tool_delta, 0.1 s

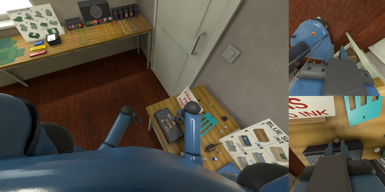R 250 766 247, 0 100 0, 44 0 -90, 25. L -108 889 282, 0 100 0, 51 0 86, 20. Base. Camera 1587, 0 86 51, 100 0 0

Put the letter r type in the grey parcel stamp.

R502499513 L500500500 B500500500
